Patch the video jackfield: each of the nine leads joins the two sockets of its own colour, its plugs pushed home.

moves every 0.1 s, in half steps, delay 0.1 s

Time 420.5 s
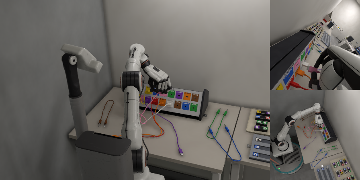C530 R518755682497599489592499461005t525548654i526585656m509564589r485562579l468560572e482684595

hold
hold
R499498496
hold
hold
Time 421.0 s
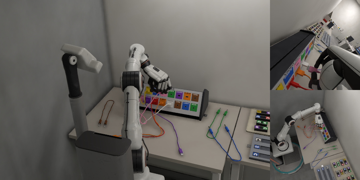C530 R518755682497599489592499461006t525548654i525585656m509564589r486562579l469560571e482684595

hold
R504504506501502498500
R506508513501504498500
R510514520499504497500
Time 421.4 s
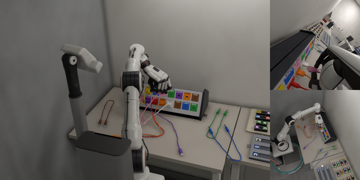C530 R518755683497599489592498460006t525548654i525585656m509564589r486562579l469560571e482685595

R512516525499506497500t501507497i501492496r500500501
R511516523499506497500t501509497i502490496
R507512515t501510496i502489495
R504504506t501512495i502487493
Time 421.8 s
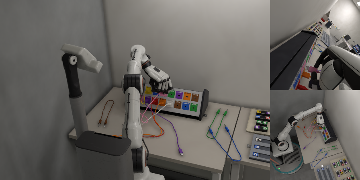C530 R520759689499599487590496457005t525548654i525584656m509564589r486561579l469560572e482692602

Rt501511496i502488494r500500499
Rt501506498i502493496
Ri501493496
hold
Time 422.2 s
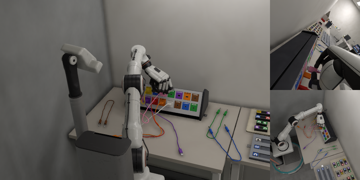C530 R520759689499599488590496457006t525547654i526584656m509564589r486561579l469559572e483693603

hold
R503500503
R506504508
R506506508
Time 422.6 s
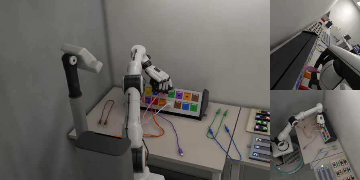C530 R521760690499599488590496457006t526547654i525584656m509564589r486561579l469559572e483693604

R504504506502500501500
R503500503
Rt500507497i501492496l500500501
Rt501509497i502491496
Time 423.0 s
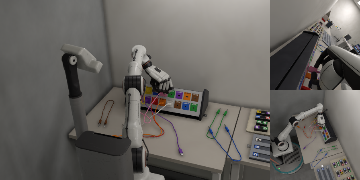C530 R521760691498599489590496457006t525547654i525585656m509564589r486561579l469559572e483695605

Rt501511496i502489495
Rt501512495i502488494
Rt502514495i503486493l501500500
Rt502515494i503485492
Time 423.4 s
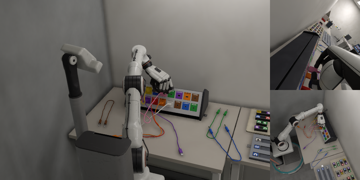C530 R521761692498599489590496457005t525548654i525585656m509564589r486561579l468559572e483695605

Rt503518492i504482490m500500501r500500501
R502502501t504526486i505474484
R503502503t504527486i505473483
R503504503t504528485i504472482r499500500
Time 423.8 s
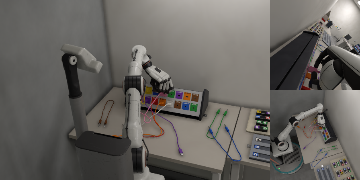C530 R521761692498599489590497457005t525548654i526585656m509564589r486561580l469559572e483696606

R503504503
hold
hold
hold
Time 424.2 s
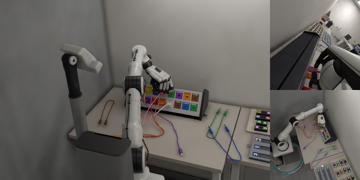C530 R521761692498599489590497457005t525549654i526585656m509564589r485561580l469559572e483696606

R501504503498496495500
R501504503496494492500
R501504503501502503500
R504504501504508512500
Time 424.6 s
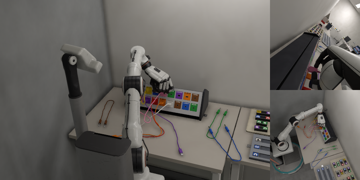C530 R521761692501599488591494458005t525549654i526585656m509564589r485561580l469559572e482696606

R504504501499500504500
R501504503494492492500
R501504503499498497500
R503506503503506510500
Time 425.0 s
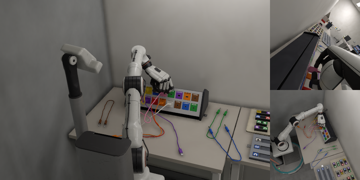C530 R522761692501599488590494458005t524549654i526585656m509564589r485561580l469559572e483697606

R503506503501500503500
R501504504495492490500
R499504504498498499500
R503506503504506512500
